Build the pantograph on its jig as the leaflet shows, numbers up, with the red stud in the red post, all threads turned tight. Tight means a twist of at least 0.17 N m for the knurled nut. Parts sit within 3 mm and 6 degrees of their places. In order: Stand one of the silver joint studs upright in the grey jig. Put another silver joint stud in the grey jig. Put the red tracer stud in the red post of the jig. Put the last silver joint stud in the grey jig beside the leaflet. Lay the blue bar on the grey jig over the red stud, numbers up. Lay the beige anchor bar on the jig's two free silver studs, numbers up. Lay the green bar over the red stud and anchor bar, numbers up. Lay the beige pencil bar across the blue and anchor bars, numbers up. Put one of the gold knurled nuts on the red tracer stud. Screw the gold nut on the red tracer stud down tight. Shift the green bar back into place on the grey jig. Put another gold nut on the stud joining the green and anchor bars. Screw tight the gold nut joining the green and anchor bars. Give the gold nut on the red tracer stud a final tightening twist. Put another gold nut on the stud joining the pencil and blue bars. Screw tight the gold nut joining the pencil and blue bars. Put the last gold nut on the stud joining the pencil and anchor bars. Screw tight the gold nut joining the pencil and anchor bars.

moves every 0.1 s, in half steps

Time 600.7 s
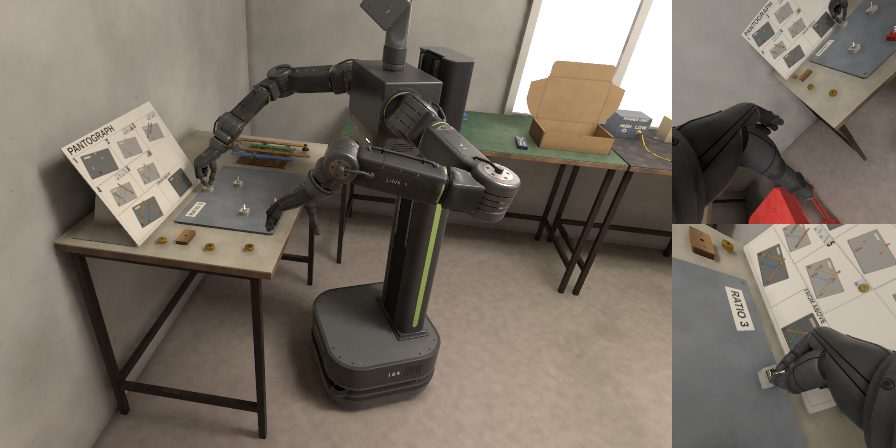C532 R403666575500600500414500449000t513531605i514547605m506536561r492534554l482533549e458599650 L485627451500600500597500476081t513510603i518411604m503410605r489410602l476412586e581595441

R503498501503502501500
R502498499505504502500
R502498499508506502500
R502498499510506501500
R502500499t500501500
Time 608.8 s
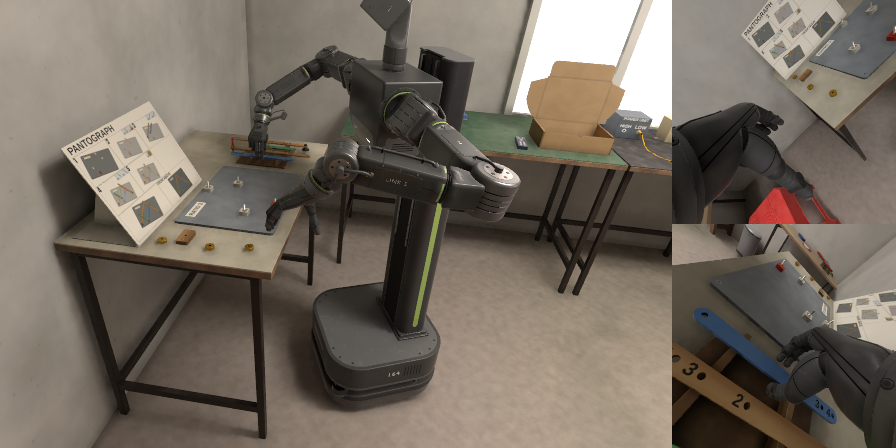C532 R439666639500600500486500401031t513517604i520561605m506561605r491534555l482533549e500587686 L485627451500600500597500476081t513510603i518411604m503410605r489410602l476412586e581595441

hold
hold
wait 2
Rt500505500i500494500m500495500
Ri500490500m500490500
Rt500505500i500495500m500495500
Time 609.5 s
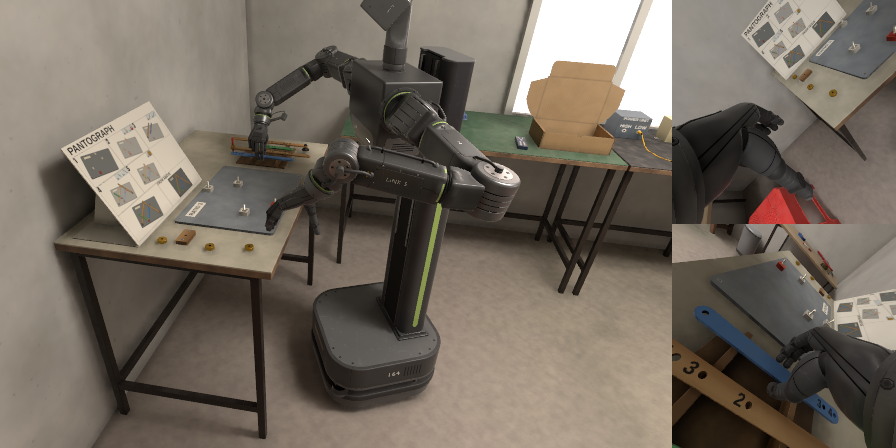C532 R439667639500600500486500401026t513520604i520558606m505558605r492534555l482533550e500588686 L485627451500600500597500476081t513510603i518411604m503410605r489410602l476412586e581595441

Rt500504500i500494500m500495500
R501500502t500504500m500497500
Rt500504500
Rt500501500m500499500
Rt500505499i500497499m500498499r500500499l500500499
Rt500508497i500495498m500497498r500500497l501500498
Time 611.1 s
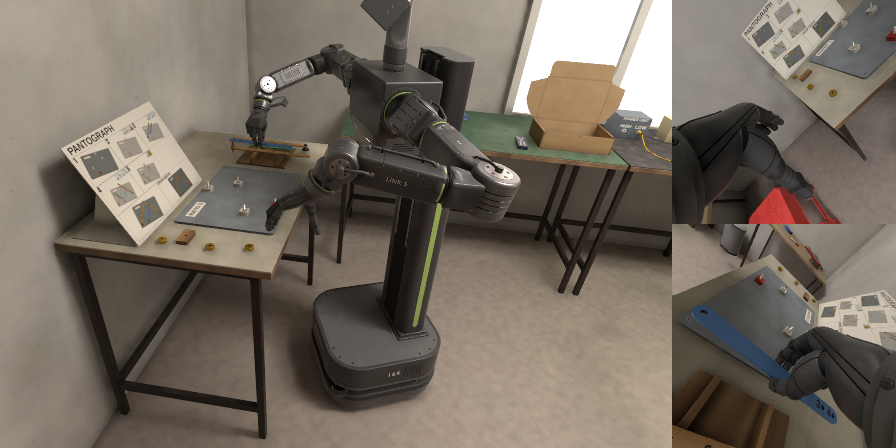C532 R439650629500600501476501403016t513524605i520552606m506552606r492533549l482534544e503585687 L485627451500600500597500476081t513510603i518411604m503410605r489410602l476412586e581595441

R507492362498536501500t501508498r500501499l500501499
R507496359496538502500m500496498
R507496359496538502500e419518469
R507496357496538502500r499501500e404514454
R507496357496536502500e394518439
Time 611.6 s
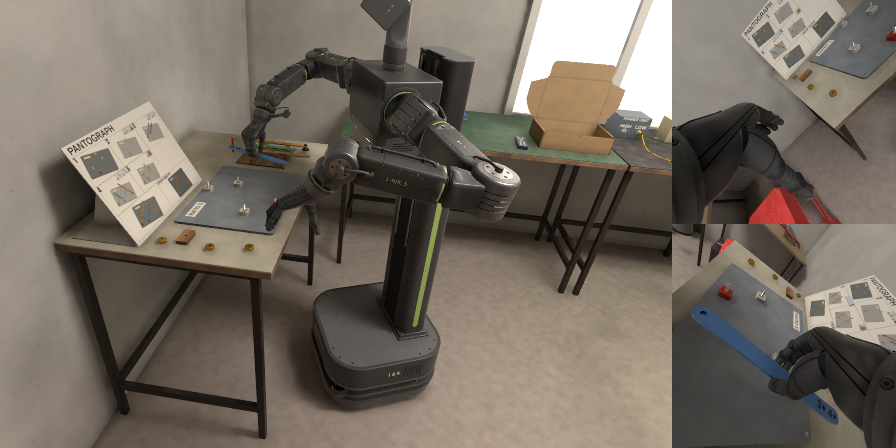C532 R441649597500600501450501414016t513523605i520552606m506552605r492535548l482535544e490588682 L485627451500600500597500476081t513510603i518411604m503410605r489410602l476412586e581595441

R505498358498536501500e386524425
R507498362498536501500t501509498r500501499e386526412
R505508379499534503500
R506524406497526504500
R503540439499518503500
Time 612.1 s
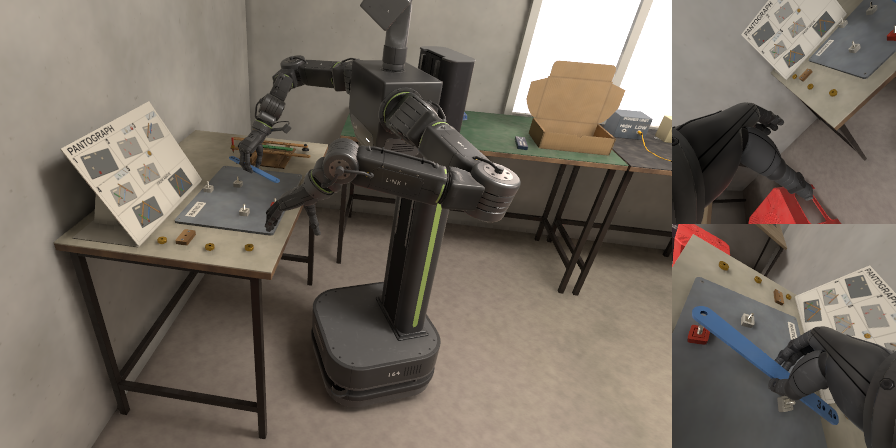C532 R441651574500600501433501426016t513523605i520552606m506552605r491536548l482535543e469594665 L485627451500600500597500476081t513510603i518411604m503410605r489410602l476412586e581595441

R503548469
R503546489
R502538499
R501526502
R501518502
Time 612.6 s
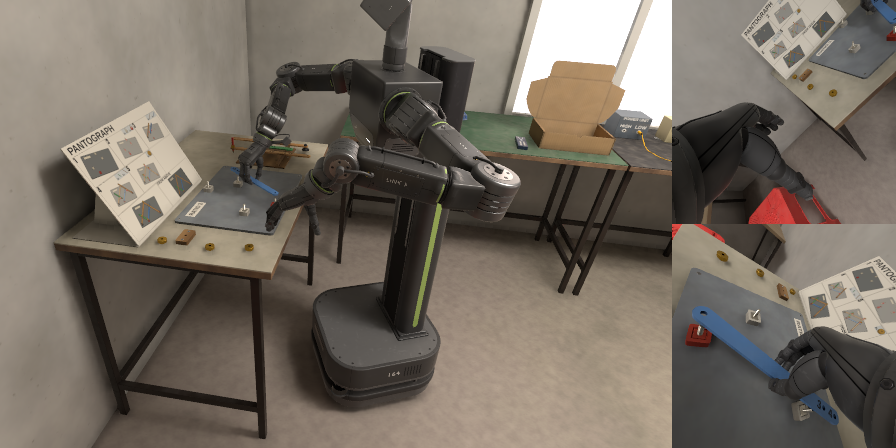C532 R442660570500600501430500429016t513523605i520552606m506552605r491536548l482535543e466599660 L485627451500600500597500476081t513510603i518411604m503410605r489410602l476412586e581595441

R501510502
R501506502
hold
hold
hold
R501504502
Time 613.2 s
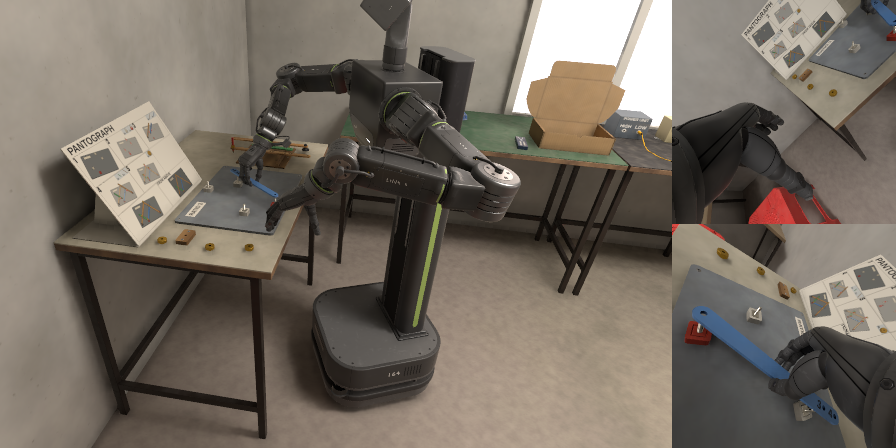C532 R442661570500600501430500429016t513523605i520552606m506552605r491536548l482535543e466600660 L485627451500600500597500476081t513510603i518411604m503410605r489410602l476412586e581595441

R502510504497500499500
R502510504
R502508504
R501506502
R501504502
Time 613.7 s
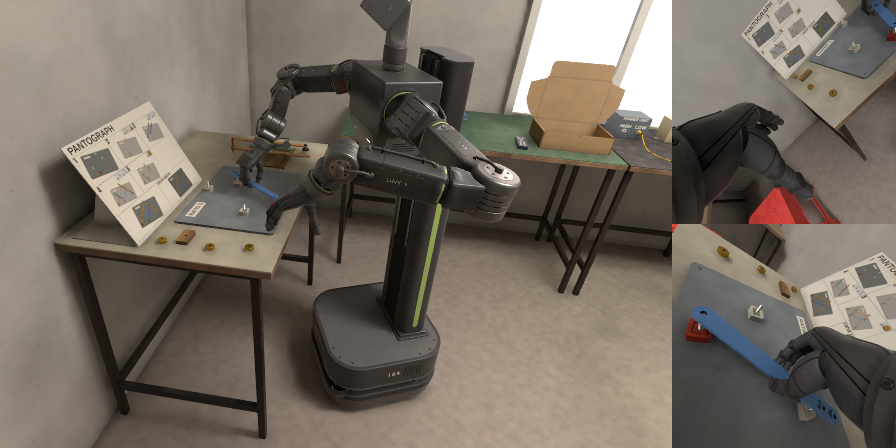C532 R442663570500600500430500429016t513523605i520552606m506552605r491536548l482535543e466601661 L485627451500600500597500476081t513510603i518411604m503410605r489410602l476412586e581595441

hold
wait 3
R501502502
R501506502501500502500
R501508502
R501508502
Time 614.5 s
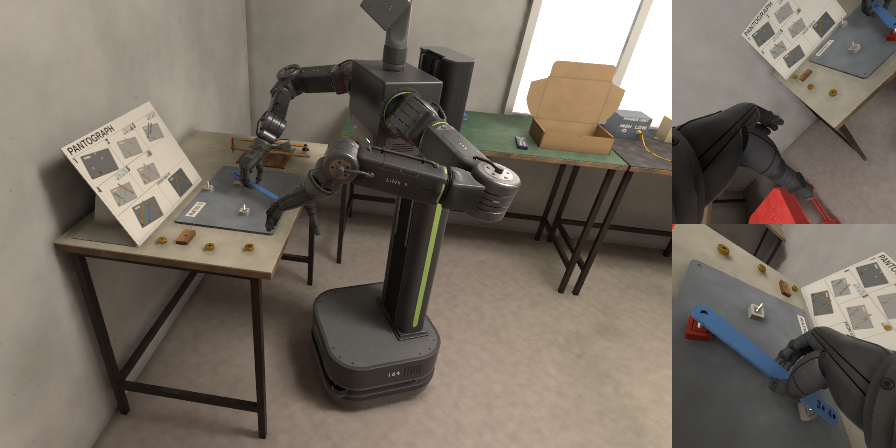C532 R442664570500600500430500429016t513523605i520552606m506552605r491536548l482535543e466601660 L485627451500600500597500476081t513510603i518411604m503410605r489410602l476412586e581595441

hold
hold
hold
hold
R501494502
R501488502
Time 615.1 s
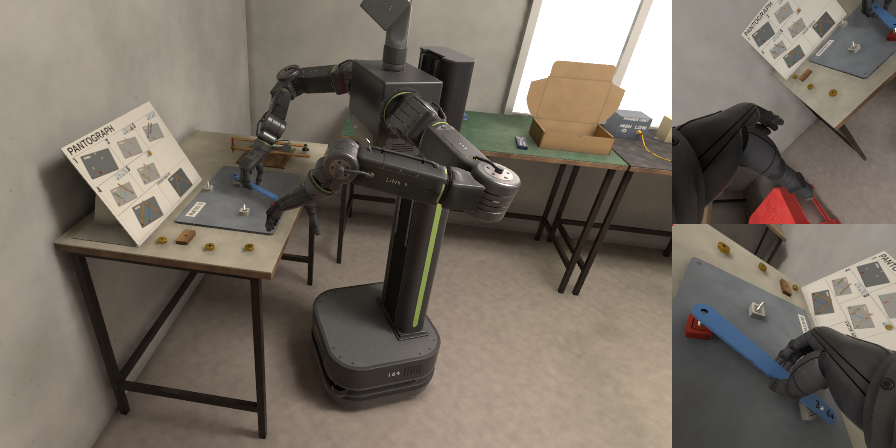C532 R441664570499600500430500429016t513523605i520552606m506552605r491536548l482535543e466602660 L485627451500600500597500476081t513510603i518411604m503410605r489410602l476412586e581595441

R501484502501500502500
R503486501504500503500
hold
hold
hold
hold
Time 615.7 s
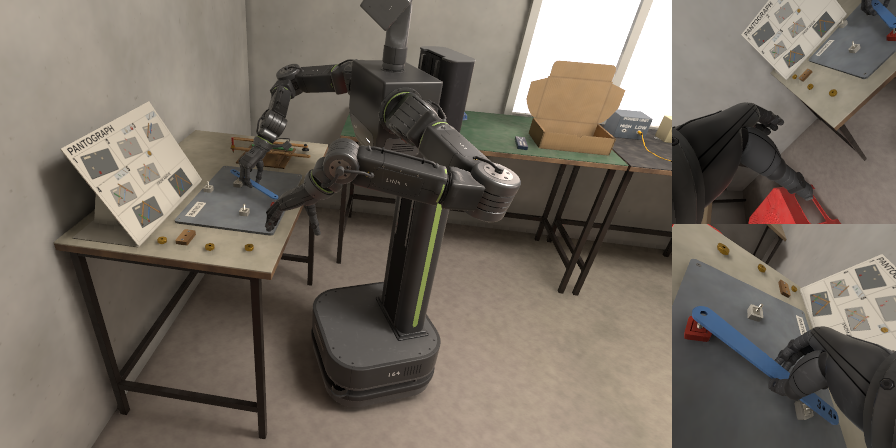C532 R442662570498600502430500429016t513523605i520552606m506552605r491536548l482535543e466601660 L485627451500600500597500476081t513510603i518411604m503410605r489410602l476412586e581595441

R501500502499500498500
hold
R500502500496500497500
hold
hold
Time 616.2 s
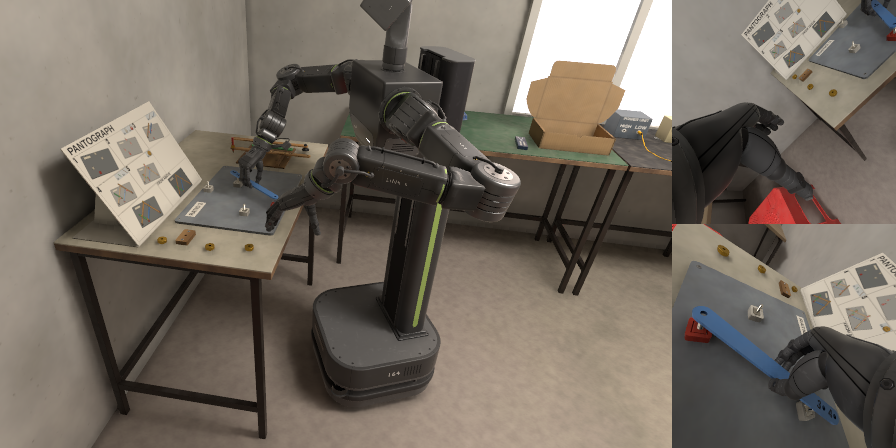C532 R441663570500600500430500429016t513523605i520552606m506552605r491536548l482535543e466601660 L485627451500600500597500476081t513510603i518411604m503410605r489410602l476412586e581595441

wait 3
R501502502
R501506502
R501508502
hold
R501506502
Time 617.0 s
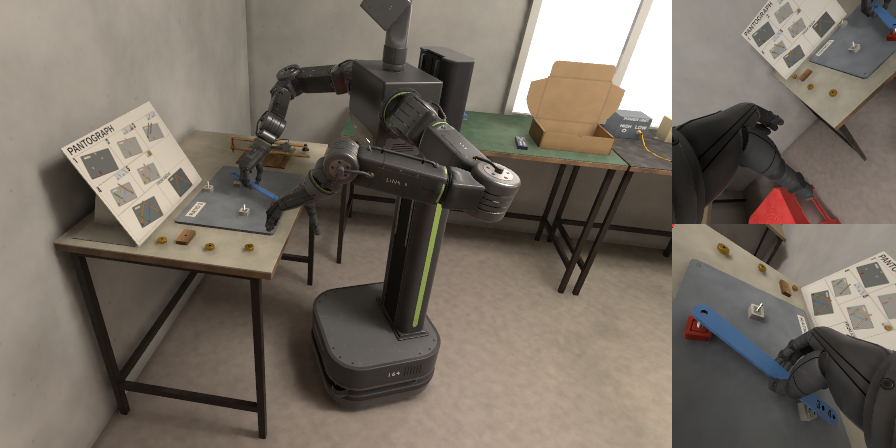C532 R441664570500600500430500429016t513523605i520552606m506552605r491536548l482535543e466601660 L485627451500600500597500476081t513510603i518411604m503410605r489410602l476412586e581595441

hold
hold
hold
hold
R501494502
R503488501
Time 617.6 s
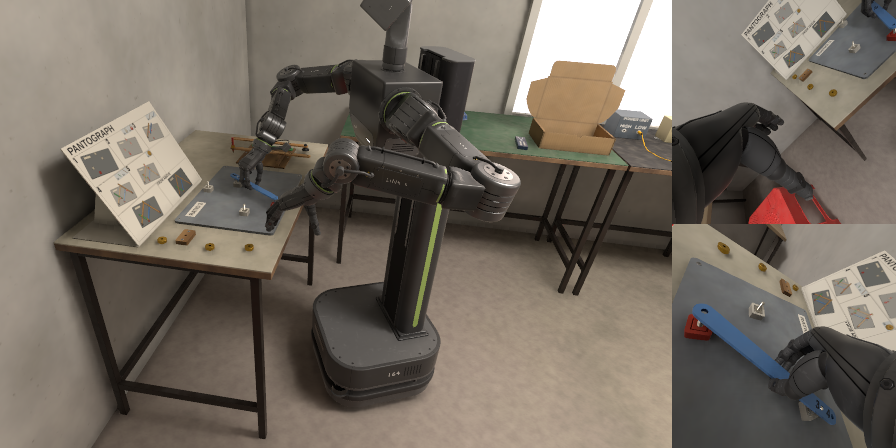C532 R441664570500600500430500429016t513523605i520552606m506552605r491536548l482535543e466602660 L485627451500600500597500476081t513510603i518411604m503410605r489410602l476412586e581595441

R504486503501500502500
R504488503504500503500
hold
hold
hold
hold
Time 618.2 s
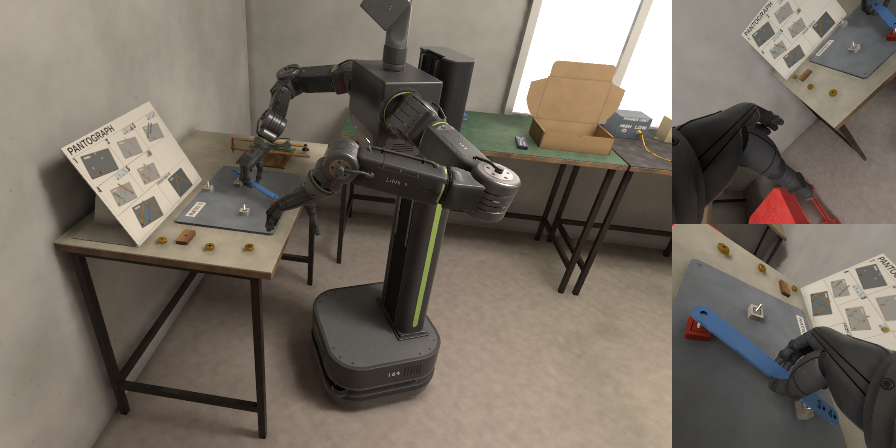C532 R442662570499600502430500429016t513523605i520552606m506552605r491536548l482535543e466601660 L485627451500600500597500476081t513510603i518411604m503410605r489410602l476412586e581595441

R501502502497500499500
R500506504496500497500
R500508504
R502508504497500499500
R501506502
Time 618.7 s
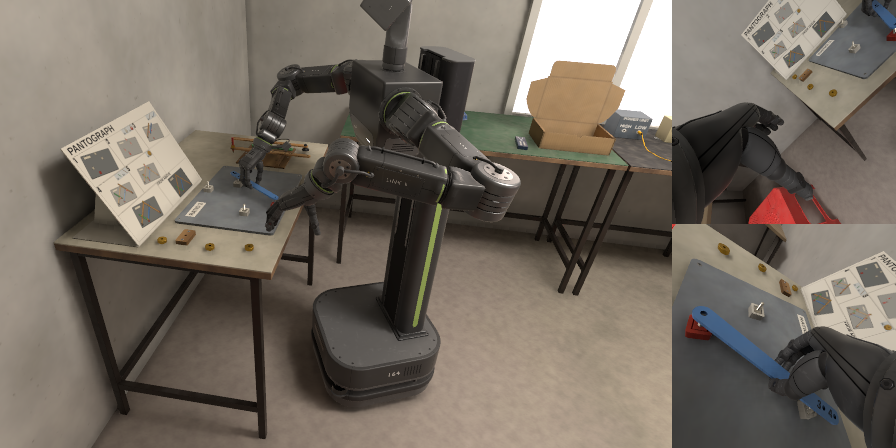C532 R442664571500600500430500429016t513523605i520552606m506552605r491536548l482535543e466601661 L485627451500600500597500476081t513510603i518411604m503410605r489410602l476412586e581595441

R501504502
hold
hold
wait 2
R502500499
hold
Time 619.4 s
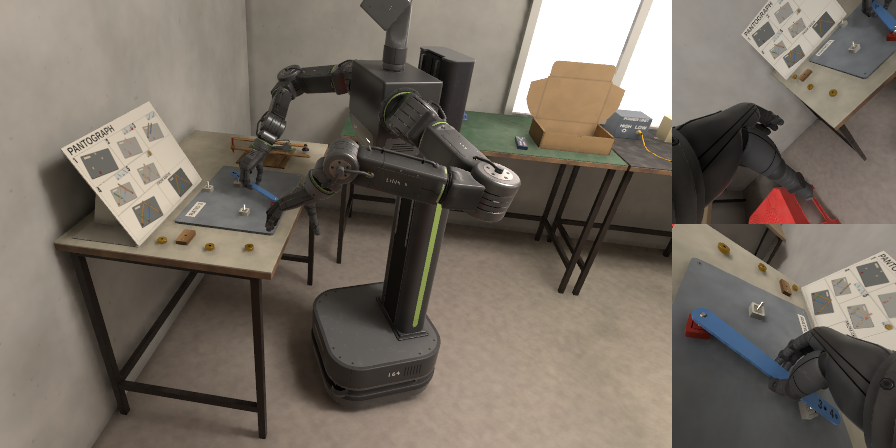C532 R442664571500600500430500429016t513523605i520552606m506552605r491536548l482535543e467602661 L485627451500600500597500476081t513510603i518411604m503410605r489410602l476412586e581595441

hold
R500502500
hold
hold
Rt502509498m499496499
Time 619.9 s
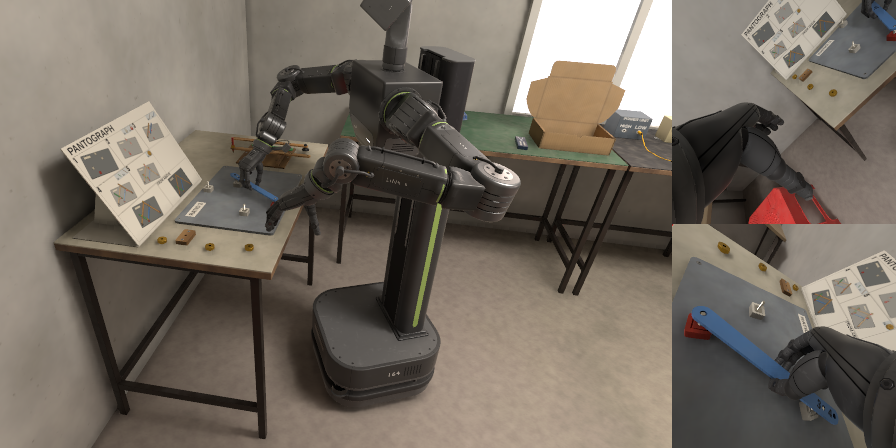C532 R441665570500600500430500429016t513523605i520552606m506552605r491536548l482535543e466602660 L485627451500600500597500476081t513510603i518411604m503410605r489410602l476412586e581595441

hold
hold
R503504501
R503512501
R503518501
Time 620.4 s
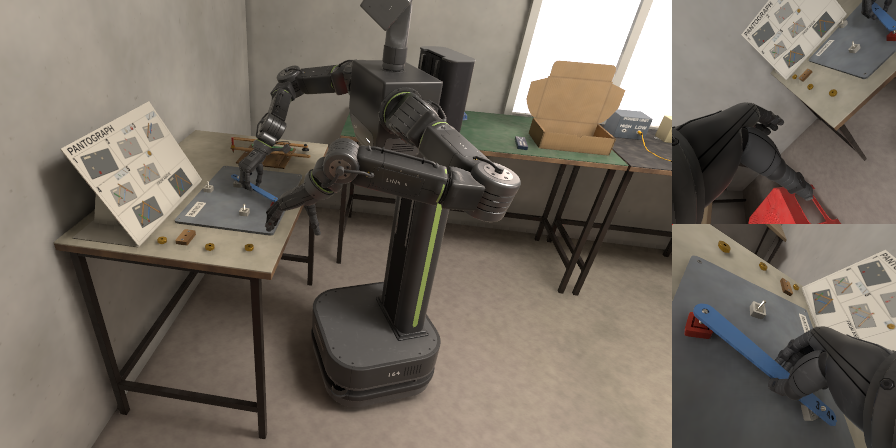C532 R441665570500600500430500429016t514523605i520552606m505552606r491536548l482535543e466602660 L485627451500600500597500476081t513510603i518411604m503410605r489410602l476412586e581595441

R501518502e497504495
R501516502e495498496
R501512502e497502495
hold
hold
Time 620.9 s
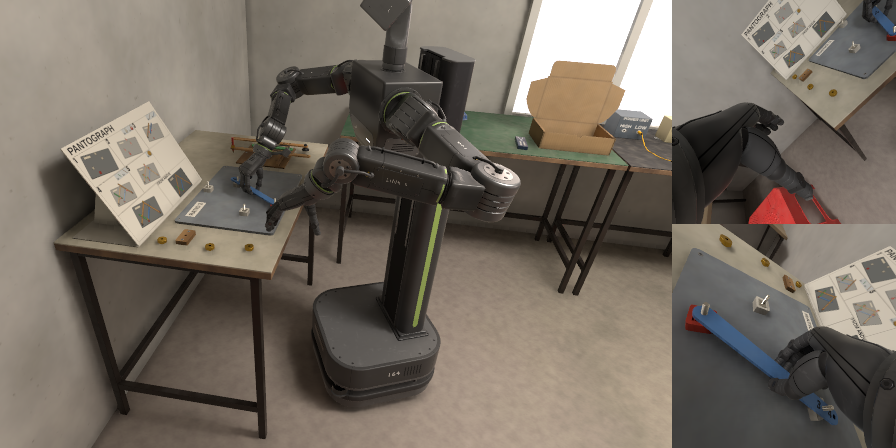C532 R441669570500600500430500429016t514523605i520552606m505552606r491536548l482535543e466603660 L485627451500600500597500476081t513510603i518411604m503410605r489410602l476412586e581595441

hold
Rt500508498i499496499m500497499
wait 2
Rt500504499i500498499m500498499
Rt501500500i501500500m500499500
Rt500499500i500501500m500501500
Rt500498500i500502500m500502500
Rt500498500i500503500m500503500
Rt500497500i500503500m500503500
Rt500493500i500509500m500509500r500500501l500500501
Rt500495500r500500503l500500503
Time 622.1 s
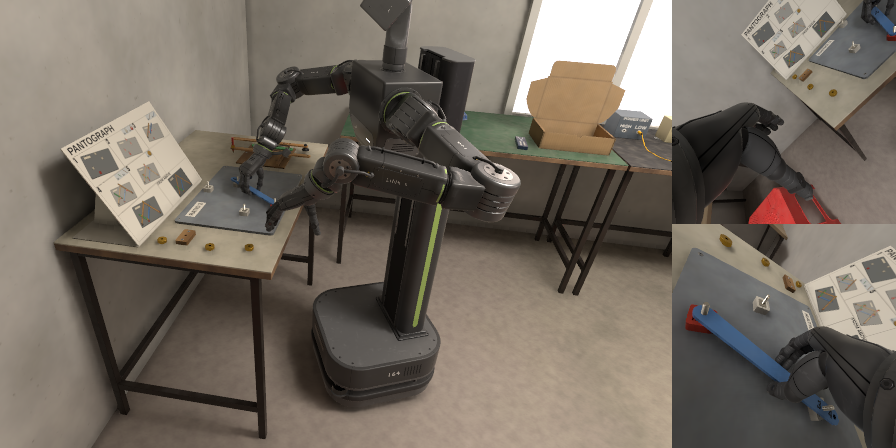C532 R441669570500600500430500429026t513519605i520557606m505557606r491536548l482535543e466603660 L485627451500600500597500476081t513510603i518411604m503410605r489410602l476412586e581595441

Rt500497500r500499503l500499503
Ri500502500r500497504l501498504
Rr500498503
Rr500499503l501499502
Rl500500501
Rr500500502l500500502
hold
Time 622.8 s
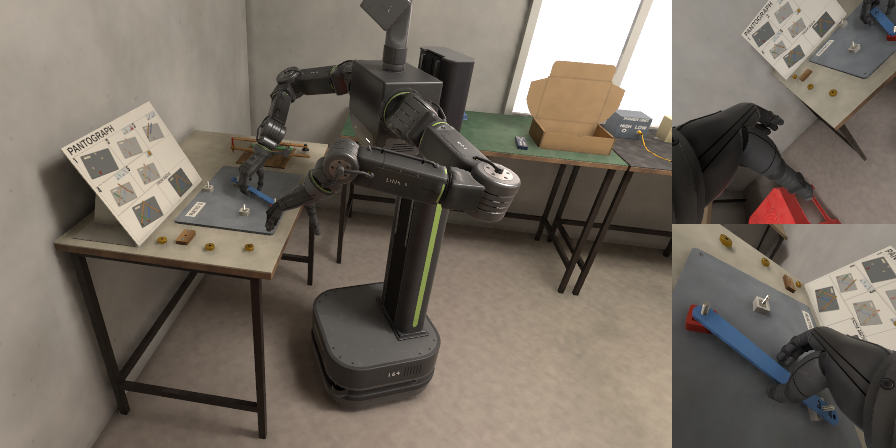C532 R441669570500600500430500429035t513516605i520563606m505563606r492533554l482533549e466603660 L485627451500600500597500476081t513510603i518411604m503410605r489410602l476412586e581595441

hold
R501476502500496500500
R502450504500490500500
R502414508500474500500
R503392521500460500500
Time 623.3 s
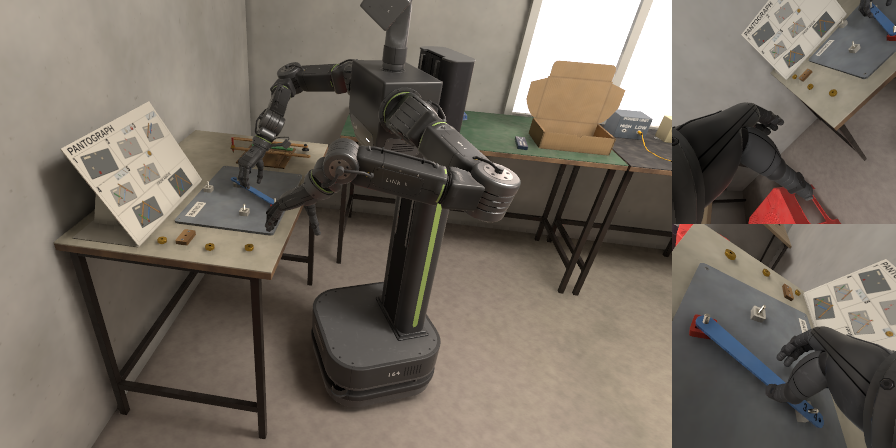C532 R441660571500600500436500423035t513516605i520563606m505563606r492533555l482533550e466600661 L485627451500600500597500476081t513510603i518411604m503410605r489410602l476412586e581595441

R504404562500458500500
R506434606500464500500
R507464642499474498500
R508484660499478498500
R507494667499480498500
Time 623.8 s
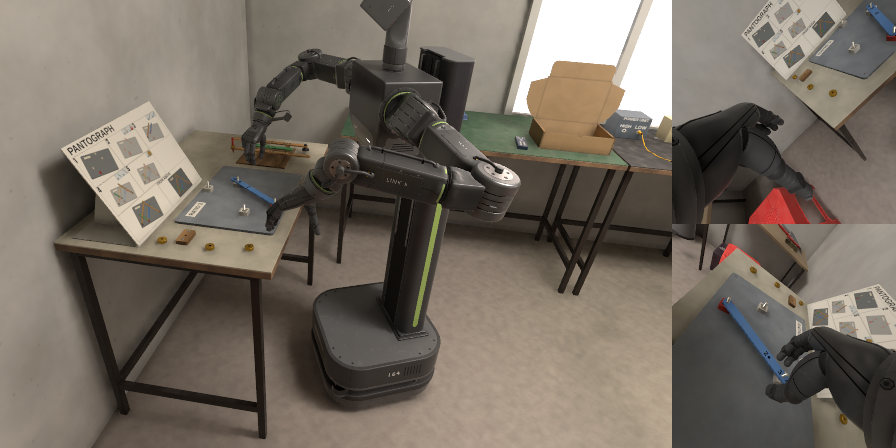C532 R442649591500600500454500411035t513516605i520563606m505563606r492533555l482533550e483589678 L485627451500600500597500476081t513510603i518411604m503410605r489410602l476412586e581595441

R508498669500480500500
R508498669500480500500
R508498669500480500500
R509500671500480500500e593494524 Le500498500
R509500671500480500500e579500516
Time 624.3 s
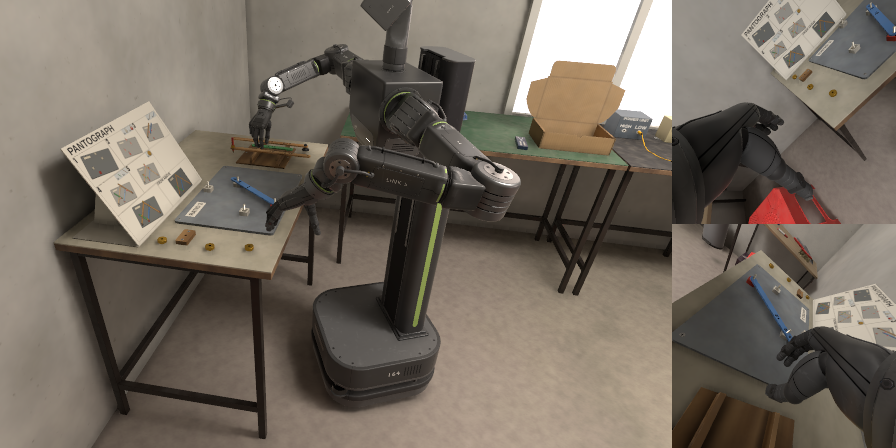C532 R443649629499600500468500405035t513516605i520563606m505563606r492533555l482533550e507585688 L485627451500600500597500476081t513510603i518411604m503410605r489410602l476412586e581595441

R508500669500480500500
R508500669500480500500
R510500668502480499500
R510500665502482499500
R509504646502484499500
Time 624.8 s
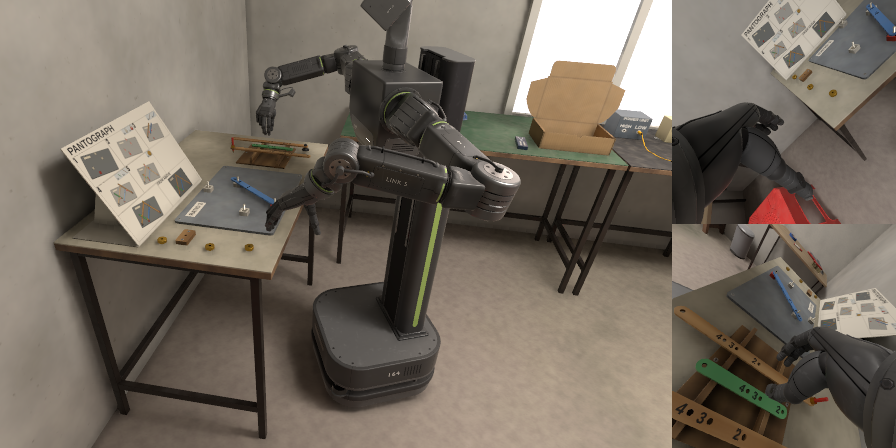C532 R444649662499600499481499402035t513516605i520563606m505563606r492533555l482533550e516586690 L485627451500600500597500476081t513510603i518411604m503410605r489410602l476412586e581595440

R509510621502486499500
R506520579
R505526543
R503524519
R502518508
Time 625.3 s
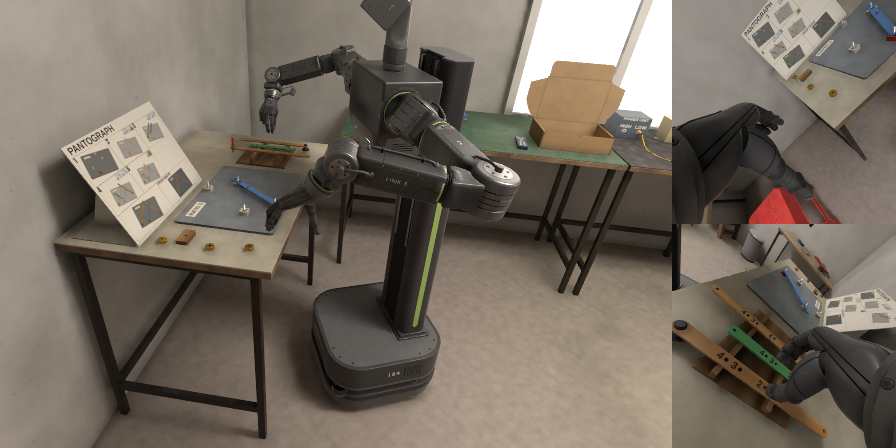C532 R444653675500600500486500401035t513516605i520563606m505563606r492533555l482533550e514586689 L485627451500600500597500476081t513510603i518411604m503410605r489410602l476412586e581595440

R503512501
R502506499
hold
hold
hold
R503516501
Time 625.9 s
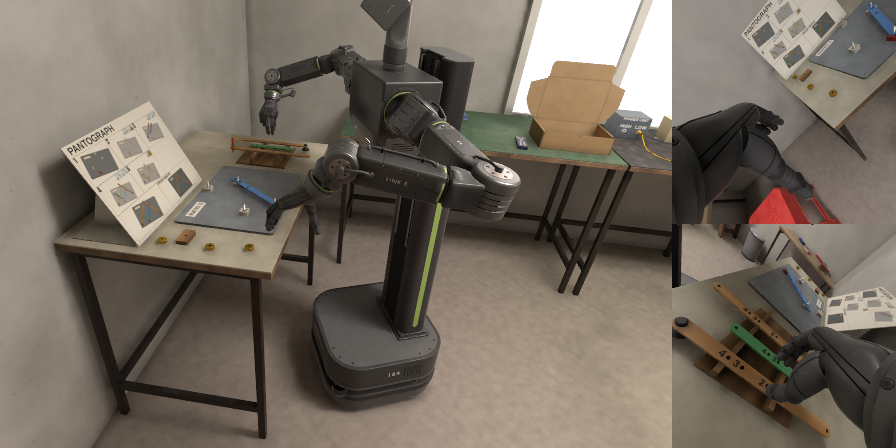C532 R444654675500600500486500401035t513516605i520563606m505563606r492533555l482533550e513586689 L485627451500600500597500476081t513510603i518411604m503410605r489410602l476412586e581595440

R504534503
R505548504
R505552504
R505546502
R503536501
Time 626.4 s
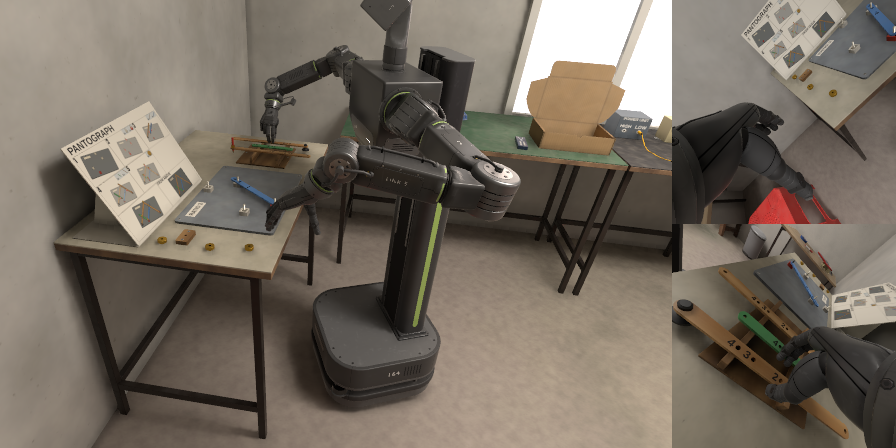C532 R445664676500600500486500401035t513516605i520563606m505563606r492533555l482533550e510587689 L485627451500600500597500476081t513510603i518411604m503410605r489410602l476412586e581595440

R503524501
R502516499
R502510499
hold
hold
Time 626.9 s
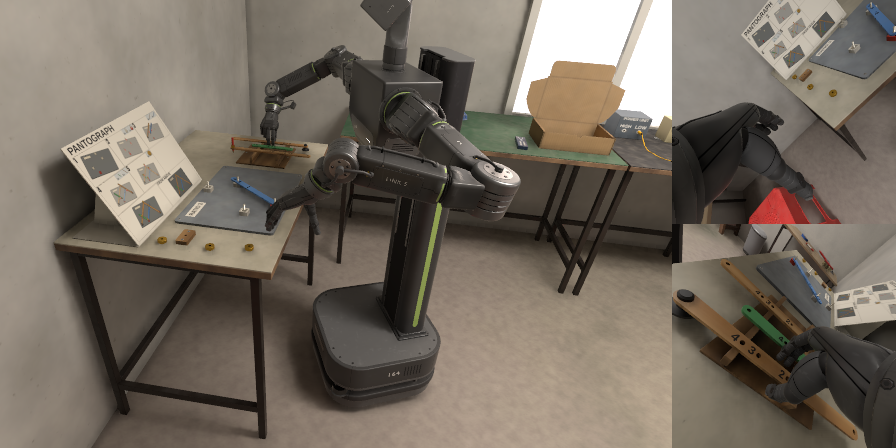C532 R445667676500600500486500401035t513516605i520563606m505563606r492533555l482533550e508587688 L485627451500600500597500476081t513510603i518411604m503410605r489410602l476412586e581595440

hold
R503498501t500503500i500496500m500496500
R504498503t500509500i500494500m500491500
Ri500494500m500494500
Rt499505500i500494500m500494500
Rt500504500i500494500m500496500
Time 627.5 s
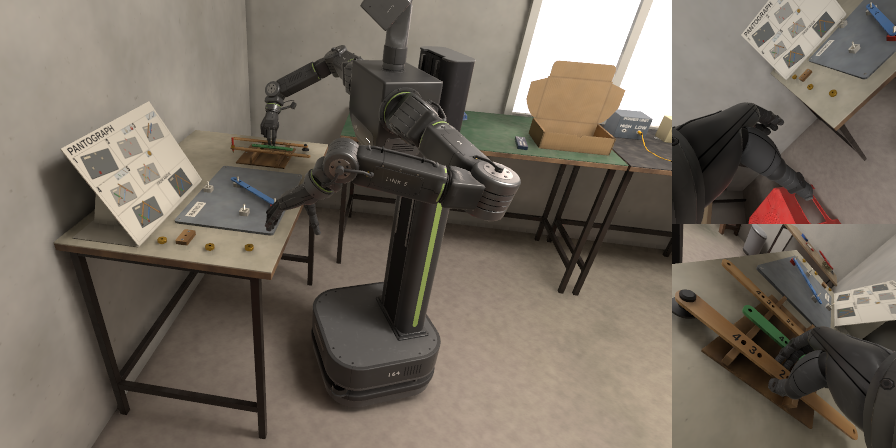C532 R445667676500600500486500401020t513524605i520556606m505556606r492533555l482533550e508587688 L485627451500600500597500476081t513510603i518411604m503410605r489410602l476412586e581595440

Rt500503499i500497499m500496499
Rt501509498i499496499m500495498r500501498l500500498
R502500499r500500497l501500498
Ri499496499m500495498
Rr500500498l501500498
Rr500500498
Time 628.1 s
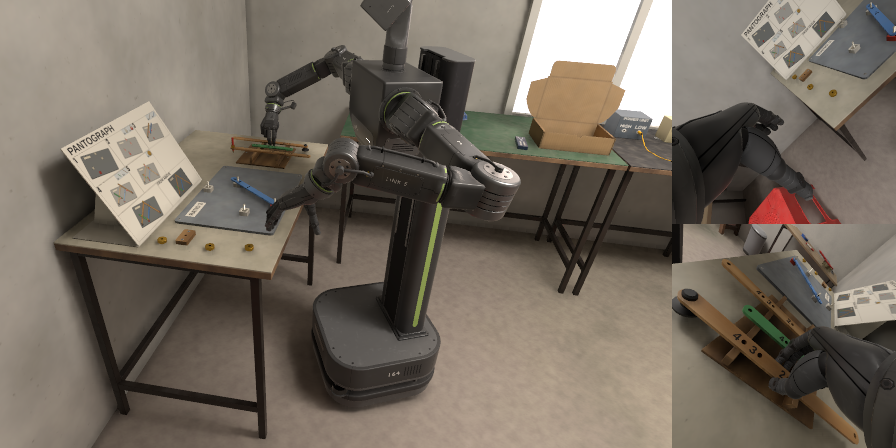C532 R445667676500600500486500401016t513525605i520554605m505553605r492534552l483533547e508587688 L485627451500600500597500476081t513510603i518411604m503410605r489410602l476412586e581595440

R502496499t500509498r500500498l500500498
R503484501
R503468501r500500498l500500498
R502444499
R501420497e536500503
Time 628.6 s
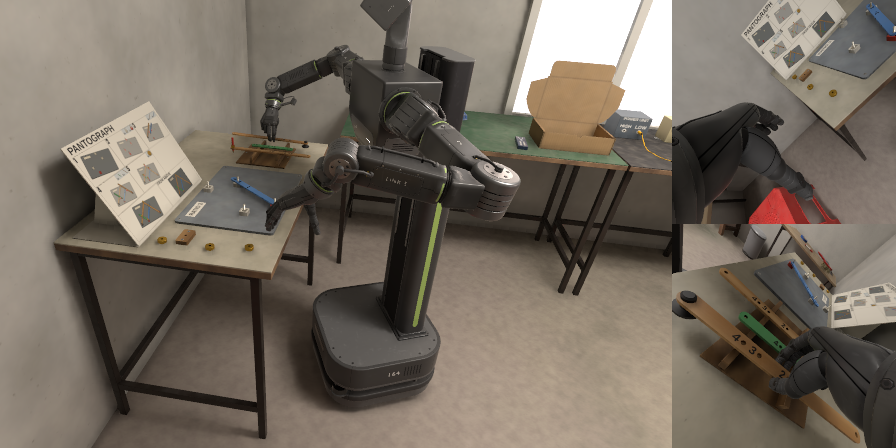C532 R445661676500600500486500401016t513525605i520554605m506553605r492533549l482533545e511587689 L485627451500600500597500476081t513510603i518411604m503410605r489410602l476412586e581595440

R499400482500502500500
R498396462500504500500
R496422427500510500500
R493456395499514498500t500509497r500501499l500501499
R489482372497518499500
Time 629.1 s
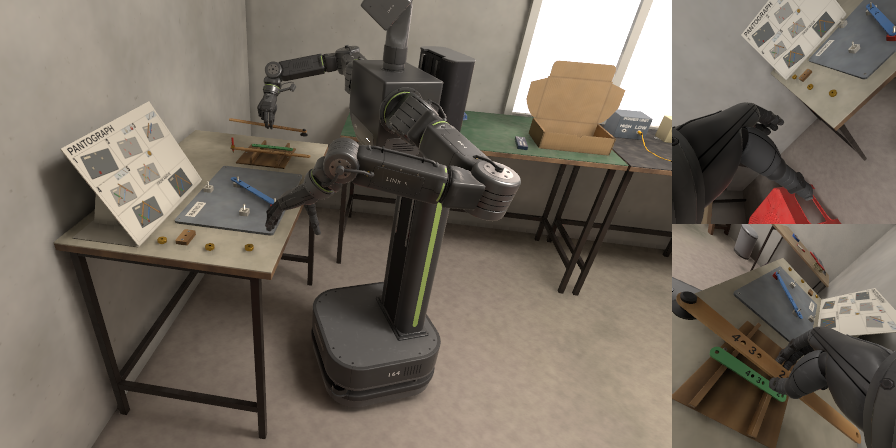C532 R444646666500600501481501402016t513525605i520554605m506553605r492533549l482533545e517586690 L485627451500600500597500476081t513510603i518411604m503410605r489410602l476412586e581594440

R488494361498518501500
R488498356498520501500
R489498355498520501500
R489498355498520501500r500501499l500501499
R489498355496518502500
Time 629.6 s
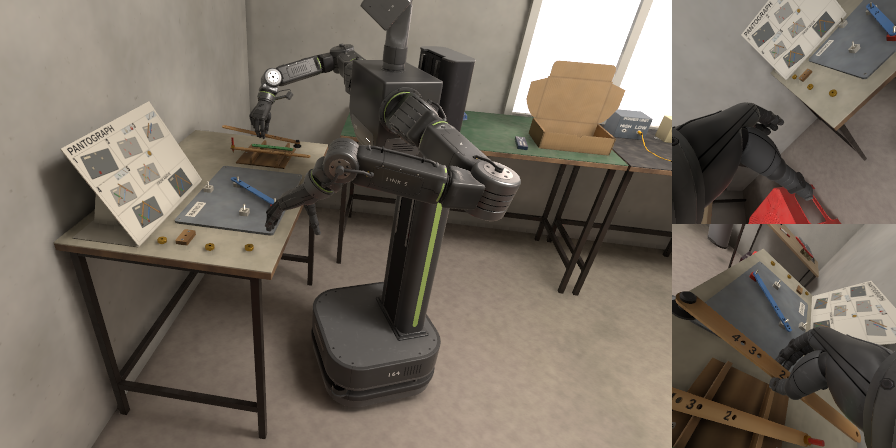C532 R441645635500600502467502406016t512525604i520554605m506553605r492535548l482534543e512585689 L485627451500600500597500476081t513510603i518411604m503410605r489410602l476412586e581594440

R489498355496518502500
R488498354496518502500
R489498355498520501500
R489500355498520501500
R489500355498520501500
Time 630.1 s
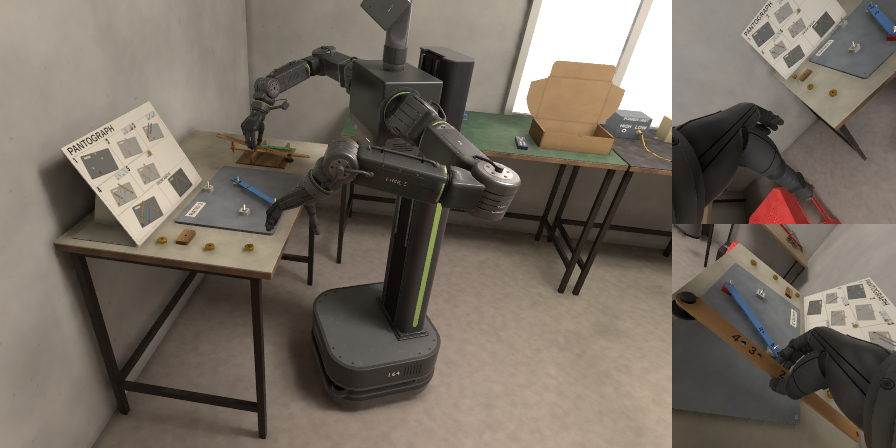C532 R439645606500600502454502411016t512525604i520554605m506553605r492535547l482535543e495587684 L485627451500600500597500476081t513510603i518411604m503410605r489410602l476412586e581594440

R489500355496520502500e384512438
R488498354496520502500e383510427
R489498355498518501500e380510410
R489498355498518501500e385510401
R488500356499518503500e391518388
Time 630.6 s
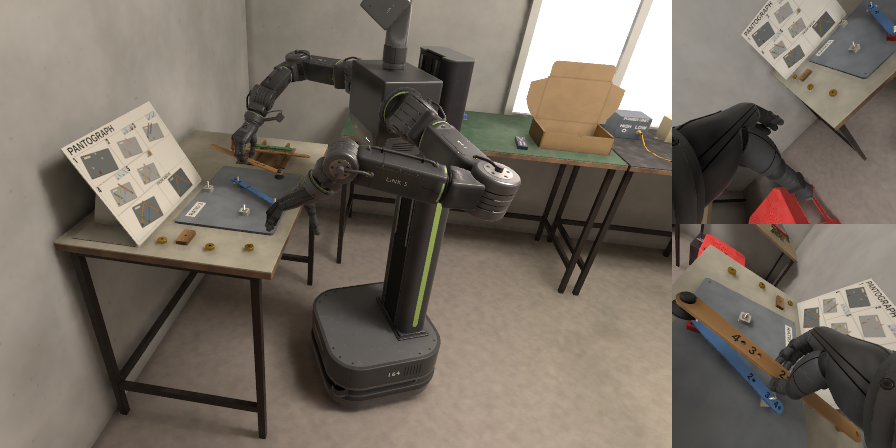C532 R436645579501600501444501417016t512525604i520554605m506553605r492535547l482535543e472589669 L485627451500600500597500476081t513510603i518411604m503410605r489410602l476412586e581594441

R488500356499520503500e400518379
R489500358499520503500e411522371
R490506369499518503500e427520374
R492518386498516501500e445524387
R497536420498512501500e466528416
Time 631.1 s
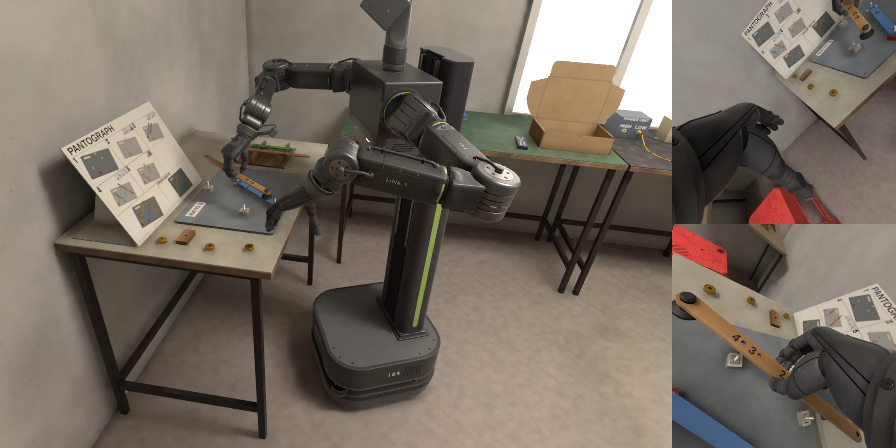C532 R434647550500600501433501426016t512525604i520554605m506553605r492535547l482535543e455593644 L485627450500600500597500476081t513510603i518411604m503410605r489410602l476412586e581595441

R499550453
R500558479
R501558493
R502548499
R502534499
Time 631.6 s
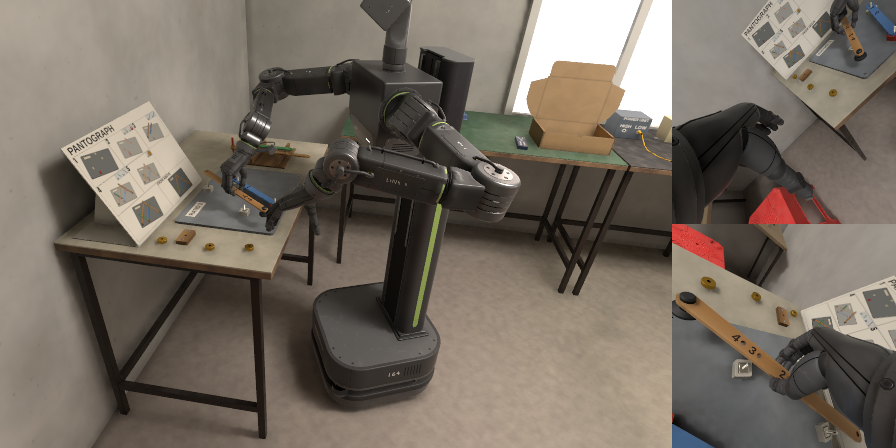C532 R434658545500600501431500427016t512525604i520554605m506553605r492535547l482535543e453599637 L485627451500600500597500476081t513510603i518411604m503410605r489410602l476412586e581595441

R503522501
R501514502
hold
R501504502
R501502502
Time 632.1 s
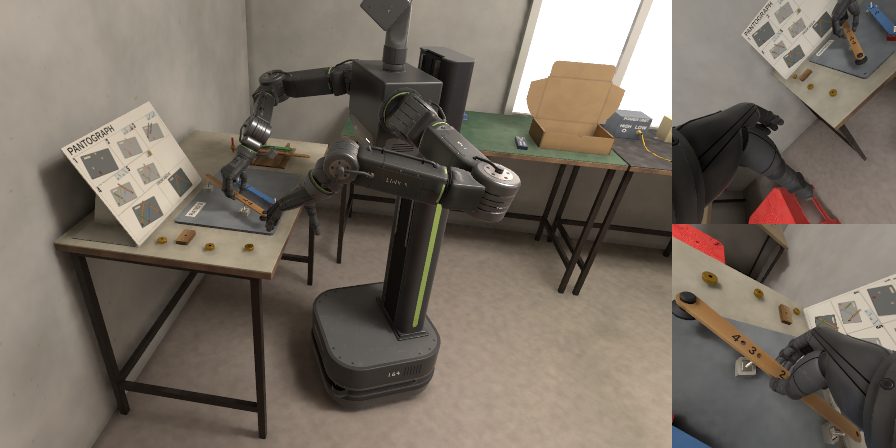C532 R434660545500600500431500427016t512525604i520554605m506553605r492535547l482535543e453601637 L485627451500600500597500476081t513510603i518411604m503410605r489410602l476412586e581595441

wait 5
R500498504
hold
hold
hold
R502504504
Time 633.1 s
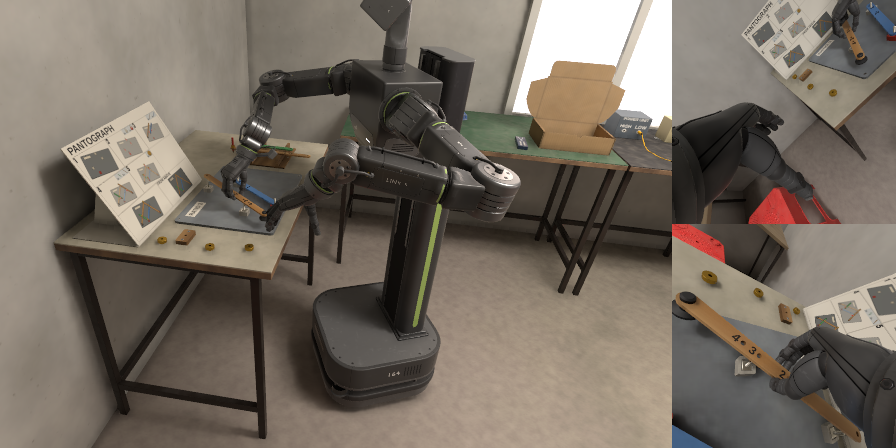C532 R433660545500600500431500427016t512525604i520554605m506553605r492535547l482535543e453601637 L485627451500600500597500476081t513510603i518411604m503410605r489410602l476412586e581595441

R502510504497500499500
R500512504496500497500
R500510504
hold
hold
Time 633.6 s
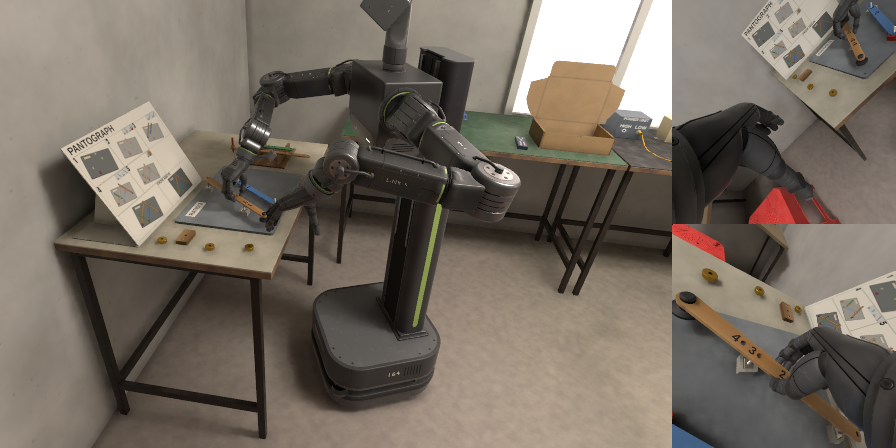C532 R433662546501600499431500427016t512525604i520554605m506553605r492535547l482535543e454603638 L485627451500600500597500476081t513510603i518411604m503410605r489410602l476412586e581595441

hold
hold
R503504501499502498500
R503508501
R503508501
R501506502
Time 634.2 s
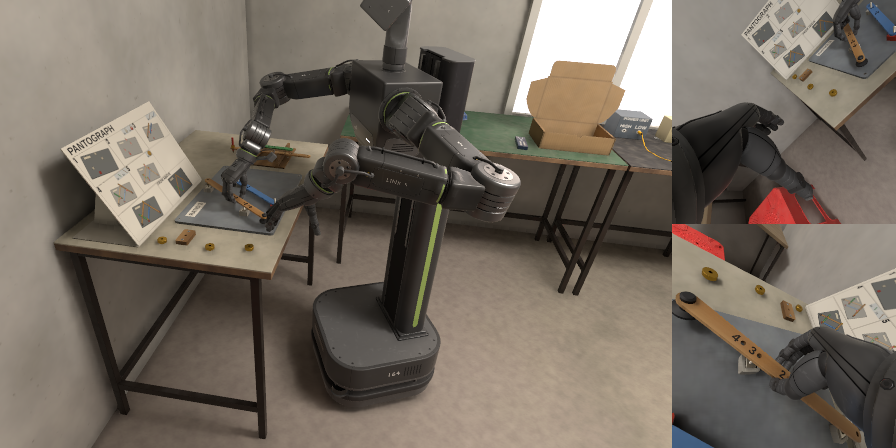C532 R433663546502600499431500428016t512525604i520554605m506553605r492535547l482535543e454603637 L485627451500600500597500476081t513510603i518411604m503410605r489410602l476412586e581595441

R501506502
hold
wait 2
R501500502
hold
hold
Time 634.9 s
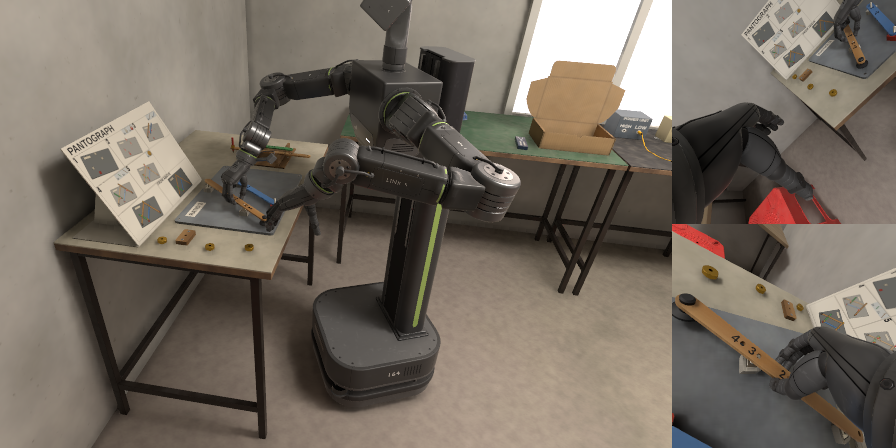C532 R433665546502600499431500428016t512525604i520554605m506553605r492535547l482535543e454604637 L485627451500600500597500476081t513510603i518411604m503410605r489410602l476412586e581595441

R501500502
hold
R501500502
hold
Rt501509498i500497499r499501500
hold
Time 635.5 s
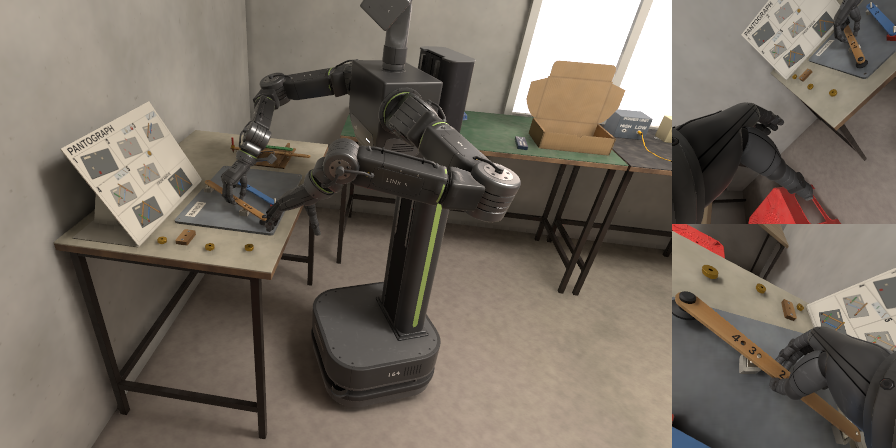C532 R433665546502600499431500428016t513525604i520554605m506553605r492535547l482535543e454604637 L485627451500600500597500476081t513510603i518411604m503410605r489410602l476412586e581595441

hold
R501506502
R501512502
R502518504
R502518504
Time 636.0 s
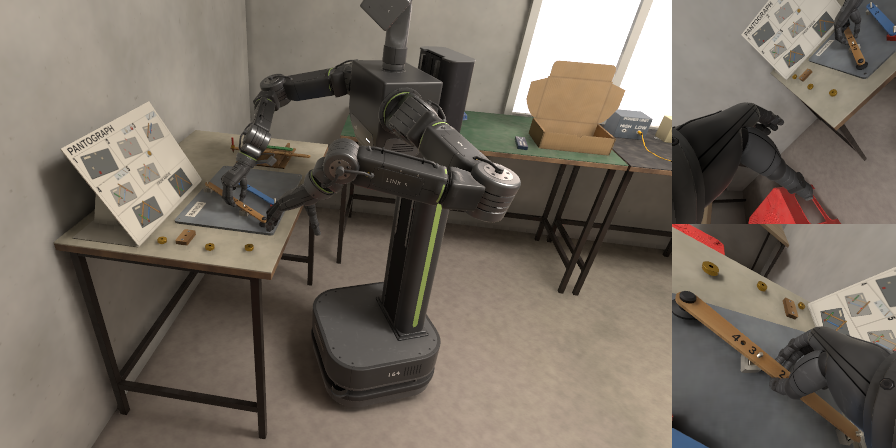C532 R433666546502600499431500428016t513525604i520554605m506553605r491536547l482535543e454605637 L485627451500600500597500476081t513510603i518411604m503410605r489410602l476412586e581595441

R504516503
R503512501
hold
hold
R501502502
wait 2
